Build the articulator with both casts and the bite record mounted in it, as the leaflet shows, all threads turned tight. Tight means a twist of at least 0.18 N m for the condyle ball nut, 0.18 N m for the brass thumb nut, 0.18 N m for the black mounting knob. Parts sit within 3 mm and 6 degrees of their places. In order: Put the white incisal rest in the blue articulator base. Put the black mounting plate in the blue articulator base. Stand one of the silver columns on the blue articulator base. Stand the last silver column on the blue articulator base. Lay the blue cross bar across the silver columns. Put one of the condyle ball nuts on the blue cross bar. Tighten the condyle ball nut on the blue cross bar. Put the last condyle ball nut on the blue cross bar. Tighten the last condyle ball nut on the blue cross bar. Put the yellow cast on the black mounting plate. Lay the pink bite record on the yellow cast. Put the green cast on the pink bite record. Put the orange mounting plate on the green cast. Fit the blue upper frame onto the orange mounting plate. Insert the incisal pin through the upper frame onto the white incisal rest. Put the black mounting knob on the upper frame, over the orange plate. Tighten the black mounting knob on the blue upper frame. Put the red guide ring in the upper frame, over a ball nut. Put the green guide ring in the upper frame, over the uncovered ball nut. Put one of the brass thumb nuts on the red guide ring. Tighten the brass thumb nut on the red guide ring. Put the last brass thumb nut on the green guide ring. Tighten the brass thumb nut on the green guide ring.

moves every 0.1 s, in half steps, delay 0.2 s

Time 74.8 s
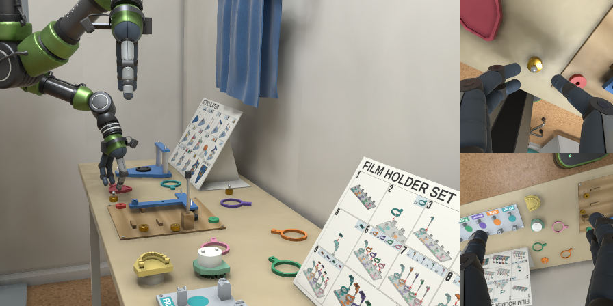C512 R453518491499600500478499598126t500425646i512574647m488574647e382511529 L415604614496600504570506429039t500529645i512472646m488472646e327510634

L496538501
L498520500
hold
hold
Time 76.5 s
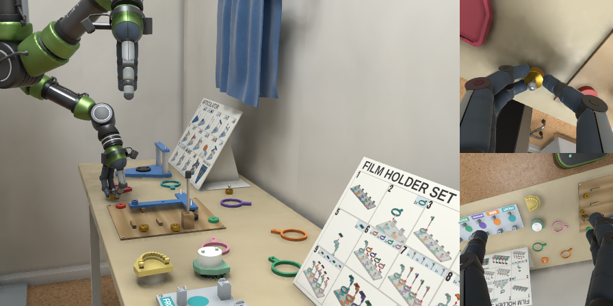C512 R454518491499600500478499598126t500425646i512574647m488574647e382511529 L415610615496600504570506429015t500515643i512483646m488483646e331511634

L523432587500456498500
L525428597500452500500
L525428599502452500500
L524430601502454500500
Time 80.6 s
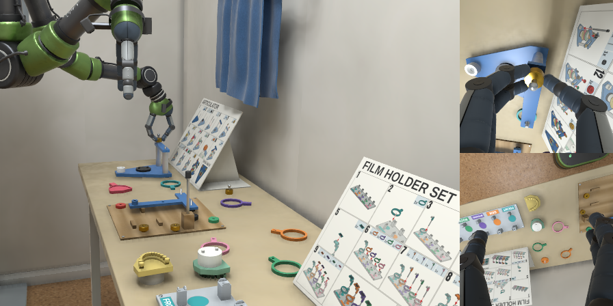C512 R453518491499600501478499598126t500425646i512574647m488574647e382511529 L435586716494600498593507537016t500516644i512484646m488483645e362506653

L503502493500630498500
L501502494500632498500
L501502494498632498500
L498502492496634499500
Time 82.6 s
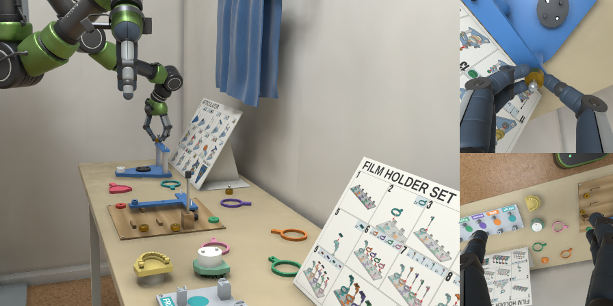C512 R453518491499600500478499598126t500425646i512574647m488574647e382511529 L433586716506600496410507544015t500516644i512484645m488483645e381496663

L503502505502632500500
L503502505502634500500
L503502503502630500500
L502502500502626498500
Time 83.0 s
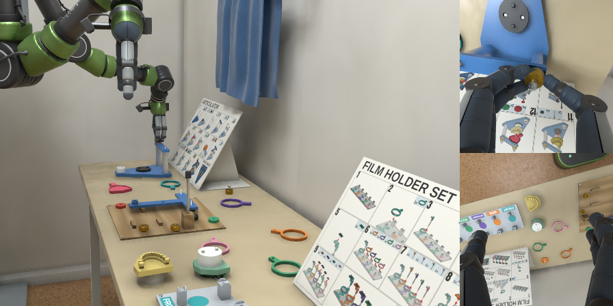C512 R453518491499600501478499598126t500425646i512574647m488574647e382511529 L434586716502600493470507595015t500516644i512484645m488483645e372503655

L502502500503600497500
L502502500503558497500
L500502502502524498500
hold
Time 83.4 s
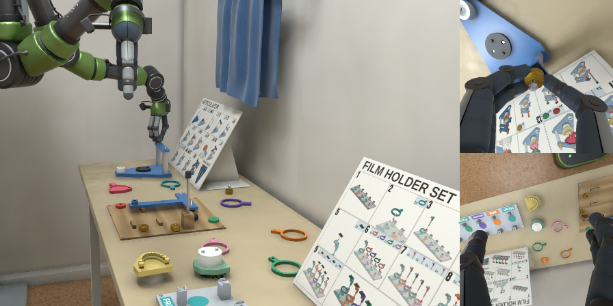C512 R453518491499600500478499598126t500425646i512574647m488574647e382511529 L434586716496600494543507590015t500516644i512484645m488483645e364506652

hold
hold
Lt500490497i500509497m500510497
L498500500t500501500i500501500m500501500
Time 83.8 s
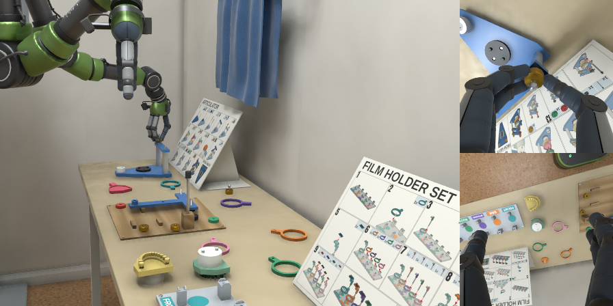C512 R453518491499600501478499598126t500425646i512574647m488574647e382511529 L434586716497600495552506585015t500516644i512484645m488483645e363506652

Lt500502500i500499500m500499500
Lt500503500i500498500m500498500
Lt500503500i500497500m500497500
Lt500503500
Li500498500m500498500
hold
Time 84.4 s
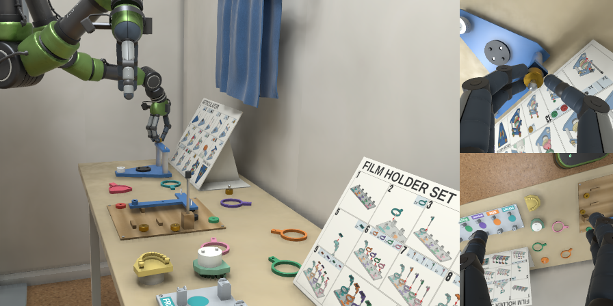C512 R453518491499600500478499598126t500425646i512574647m488574647e382511529 L435586716497600495553506585022t500519644i512480646m488480646e363506651

L498494500502486500500t500501500
L498486500502460500500t500502501i500498500m500499500
L498484500502428500500t500503501m500498500
L497488503502398500500t500503501i500498500
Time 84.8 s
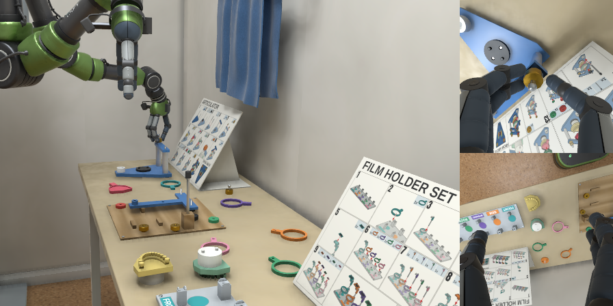C512 R453518491499600500478499598126t500425646i512574647m488574647e382511529 L434586717497600495548506587026t500522644i512478646m488478646e363506651

L494494501502380500500i500498501m500499501
L494496501502372500500t500502501m500499501
L494498499502372502500
L493498497500372502500
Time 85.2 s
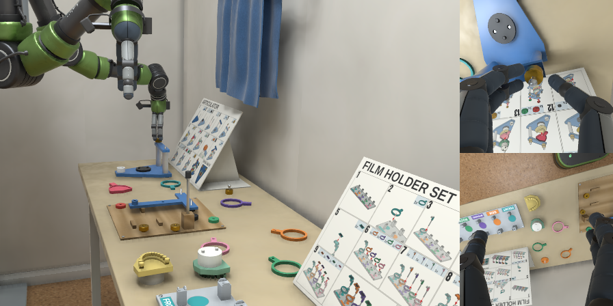C512 R453518491499600500478499598126t500425646i512574647m488574647e382511529 L434584717501600495488505599031t500524645i512476646m488476646e367505653

L495498495500370502500
L495498495498370500500
L495498495498370500500
L494498493498372500500
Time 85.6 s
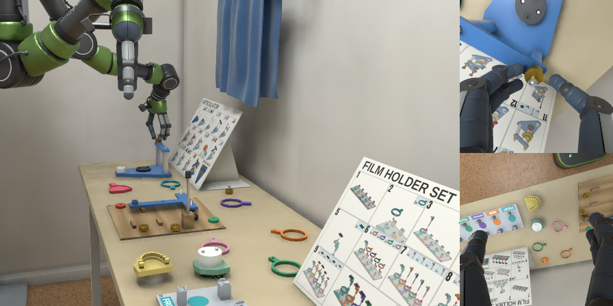C512 R453518491499600500478499598126t500425646i512574647m488574647e382511529 L433584716505600498421505561033t500526646i512475647m488475647e377499659

L496496493498372500500
L496496493498372500500
L498496492498370500500
L498498492498370500500
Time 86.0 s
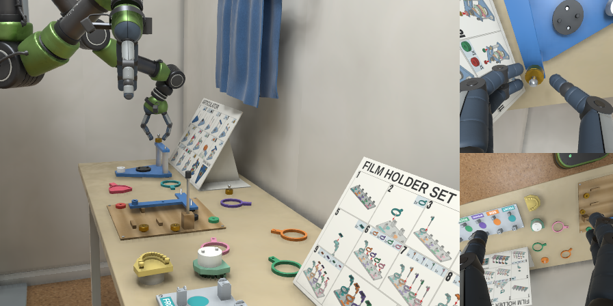C512 R453518491499600500478499598126t500425646i512574647m488574647e382511529 L433585716506600502401506486033t500526646i512475647m488475647e385492668

L501498494498370498500
L503498495498372498500
L503498495498372498500
L503498495498370498500
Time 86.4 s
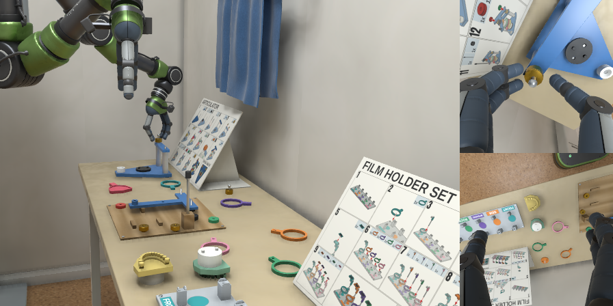C512 R453518491499600500478499598126t500425646i512574647m488574647e382511529 L434585715502600505442506419033t500526646i512475647m488475647e386488674

L503498497500370498500
L504498499500370498500
L504498501500370498500
L504498501502370498500
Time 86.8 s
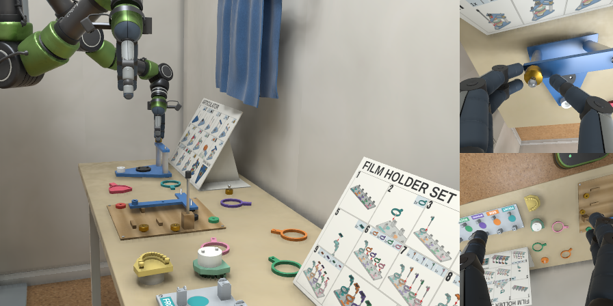C512 R453518491499600500478499598126t500425646i512574647m488574647e382511529 L434584714498600505518506402033t500526646i512475647m488475647e378494672

L502498502502372498500
L503500503502372498500
L501500504502370498500
L499498504503370497500
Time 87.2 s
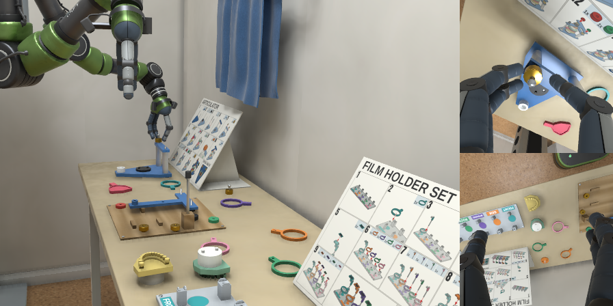C512 R453518491499600500478499598126t500425646i512574647m488574647e382511529 L435584715494600502583506444033t500526646i512475647m488475647e369501664

L497500505503380497500
L497504503503398497500
L498506502503428497500
L500504500504462499500
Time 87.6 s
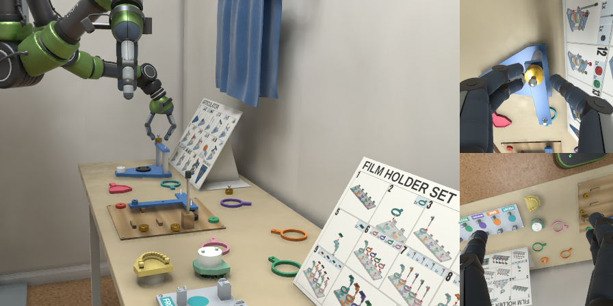C512 R453518491499600500478499598126t500425646i512574647m488574647e382511529 L435585716494600498598506518033t500526646i512475647m488475647e362506655

L500502500502486500500
L498500500
hold
hold
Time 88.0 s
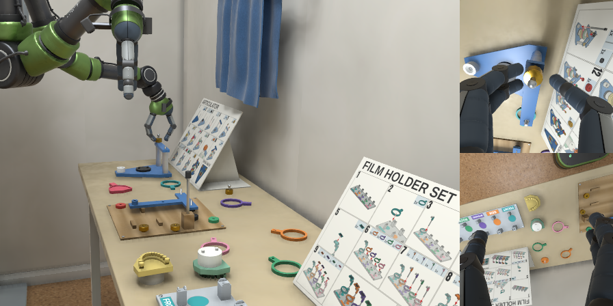C512 R453518491499600500478499598126t500425646i512574647m488574647e382511529 L435585716496600498591505541033t500526646i512475647m488475647e361507652

hold
Lt500495500i500505500m500505500
Lt500494500i500506500m500506500
Lt500494500i500506500m500506500
Lt500498499i500502499m500502499
Lt500494497i500505498m500505498
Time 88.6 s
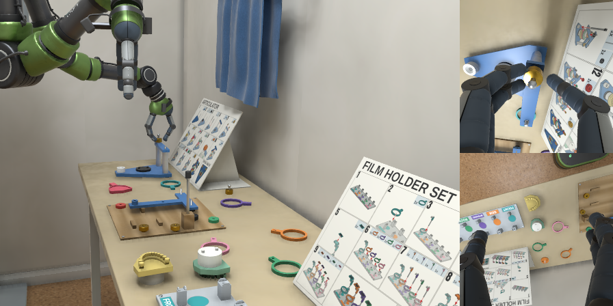C512 R453518491499600500478499598126t500425646i512574647m488574647e382511529 L435585716496600498591505541025t500521646i512479647m488480647e361507652

Lt500488495i500510496m500510496
Lt500483493i500515495m500514495
Lt500480490i500519493m500518493
L500496500500506500500t500481491i500518493
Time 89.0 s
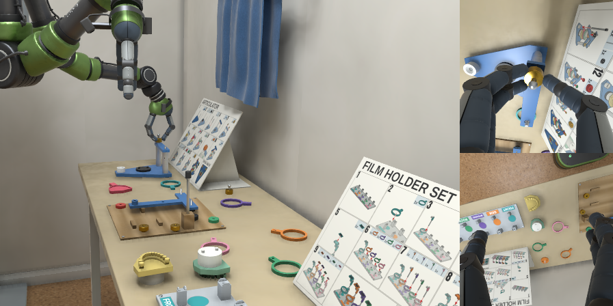C512 R453518491499600500478499598126t500425646i512574647m488574647e382511529 L435586716496600498591505541017t500516644i512481646m488482646e361507652

L500498498500540500500i500518493
L501502496500580500500t500483493
L501502496500610500500m500516494
L501502494500624498500i500517494
L500500492498630498500t500484493
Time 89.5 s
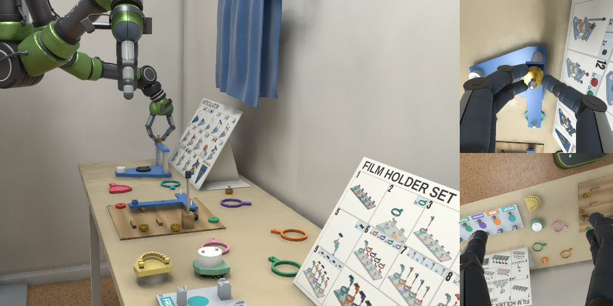C512 R453518491499600500478499598126t500425646i512574647m488574647e382511529 L435586716494600499598506521015t500515643i512482646m488483646e362506654

L498500492498632498500
L496500493498632498500m500515494
L494500493498632500500
L494500493498632500500
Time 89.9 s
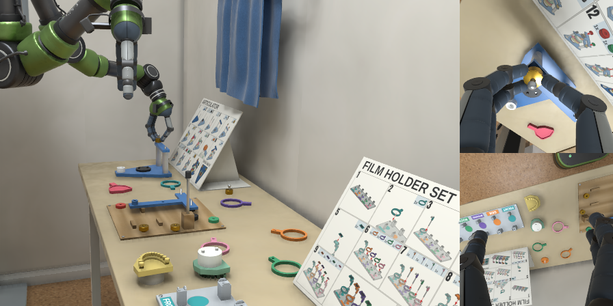C512 R453518491499600500478499598126t500425646i512574647m488574647e382511529 L435586715495600504584506446015t500515643i512482646m488483646e367502662

L492500493498632502500
L493500495498632502500t500485494i500516494m500515495
L491500496498632502500
L491500498497632503500
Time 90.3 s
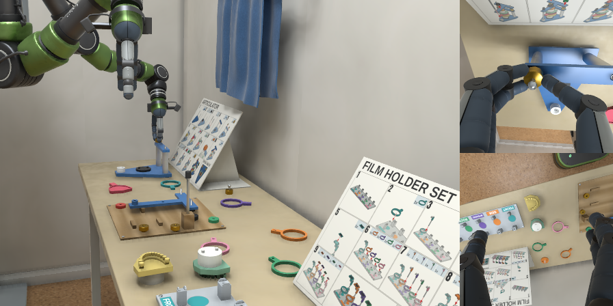C512 R453518491499600500478499598126t500425646i512574647m488574647e382511529 L434586715500600506519506402015t500515643i512482646m488483646e376495671

L491500498498632502500
L492500500498632502500t500485494m500514495
L492500500501632504500i500515495
L492500502501632504500t500486494
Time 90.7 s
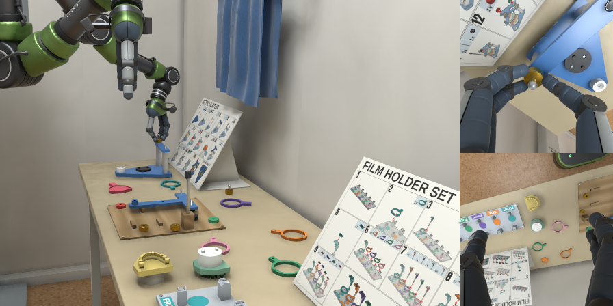C512 R453518491499600500478499598126t500425646i512574647m488574647e382511529 L434586715504600504442506419016t500515643i512482646m488483646e386487675

L495500503503632503500m500513495
L495500503502632502500
L495502505502632502500
L497502505502632502500
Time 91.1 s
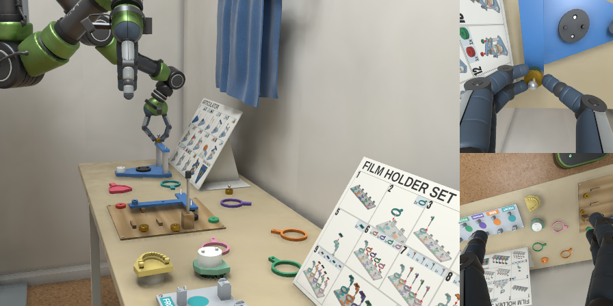C512 R453518491499600500478499598126t500425646i512574647m488574647e382511529 L433586716506600500401506487016t500515644i512482646m488483646e387490670

L499502504502632502500
L499502504502632502500
L501502504502632500500
L503502503504632499500
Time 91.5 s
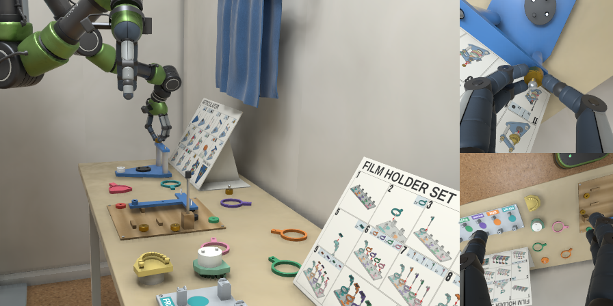C512 R453518491499600500478499598126t500425646i512574647m488574647e382511529 L433586716504600496422506563016t500515643i512482646m488483646e379498661

L503502503504632499500
L502502500503630497500
L502502498502624498500
L502500498502596498500
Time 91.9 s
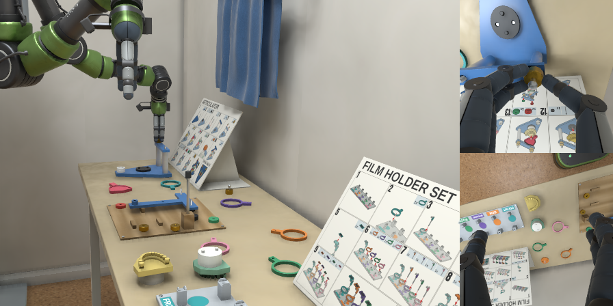C512 R453518491499600500478499598126t500425646i512574647m488574647e382511529 L434586717500600494492506600016t500515643i512482646m488483646e369504654

L500500500503554497500
hold
hold
hold
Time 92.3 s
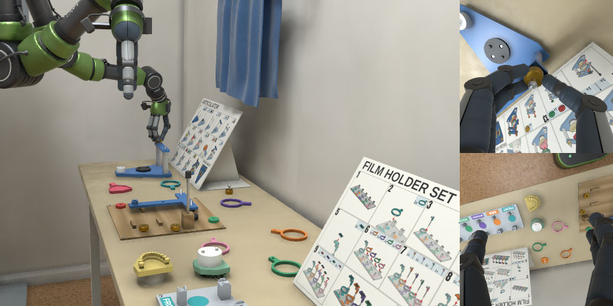C512 R453518491499600500478499598126t500425646i512574647m488574647e382511529 L435586716497600495551506586016t500515643i512482646m488483646e363506651

Lt500487495i500514495m500512496
L498500500t500494498i500507498m500506498
Lt500501500i500500501m500500501
Lt500502500i500499500m500499500
Lt500503500i500498500m500498500
Lt500503500i500497499m500497499
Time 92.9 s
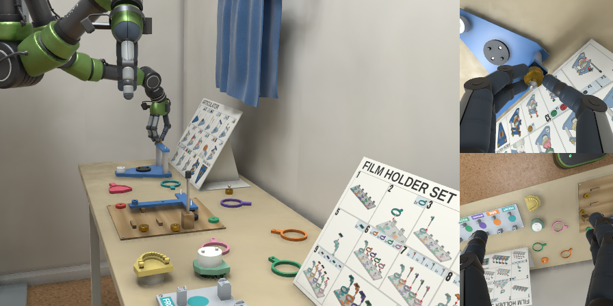C512 R453518491499600500478499598126t500425646i512574647m488574647e382511529 L435586716498600496552505585018t500517644i512481647m488482646e362507651

Lt500503500i500497500m500497500
Li500497500m500497500
L498498498m500498500
Lt500501500
Lt500503501m500499500
L498494500500484500500t500504501i500499500m500499500
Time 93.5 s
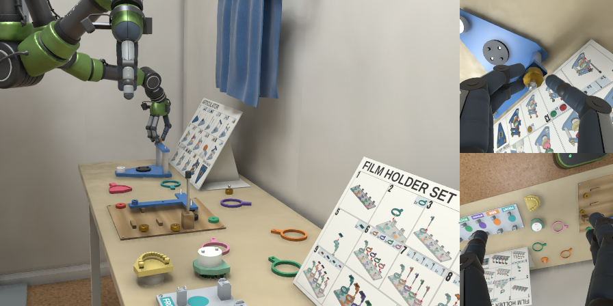C512 R453518491499600500478499598126t500425646i512574647m488574647e382511529 L435586716498600496552504585027t500521644i512477647m488477646e362507651

L498488500498458500500
L497486503500424500500t500502501m500499501
L494490501500398500500
L492496502500380500500
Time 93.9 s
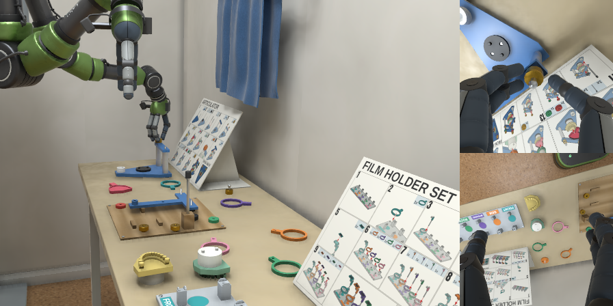C512 R453518491499600500478499598126t500425646i512574647m488574647e382511529 L435585716498600495539505592031t500524645i512476647m488477646e363506651

L494498501500372502500
L494498499500370502500
L493498497500370502500
L493498495500372502500
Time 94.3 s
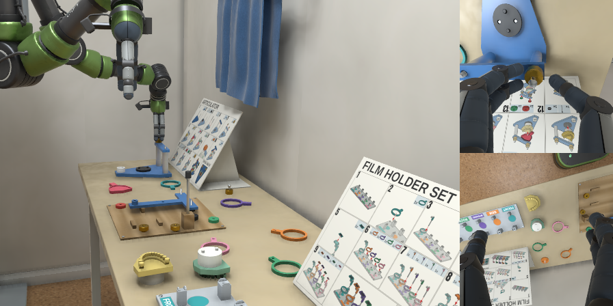C512 R453518491499600500478499598126t500425646i512574647m488574647e382511529 L434585717502600494467506594032t500525645i512476647m488476647e369504654

L493496495500372502500
L494496493498372502500
L496498493498370500500
L496498493498370500500
